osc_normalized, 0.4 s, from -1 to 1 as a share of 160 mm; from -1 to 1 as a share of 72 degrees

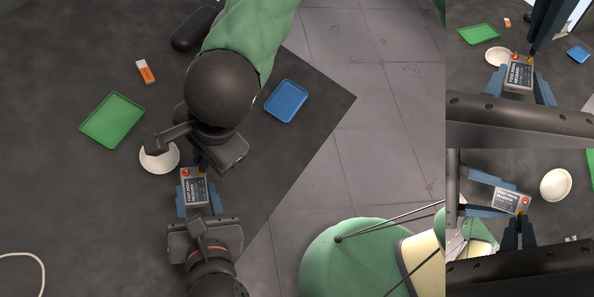R 682 -275 139, 0 0 -100, 48 -88 0, 8. L 698 -240 90, -7 -91 -41, -100 7 0, 44. Camera 785 -43 700, -22 -40 -89, -96 22 14

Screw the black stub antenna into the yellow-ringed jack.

[-0.002, -0.007, -0.036, 0.000, 0.000, 0.000, 1.00, 0.000, 0.001, 0.000, 0.000, 0.000, 0.000, 0.37]
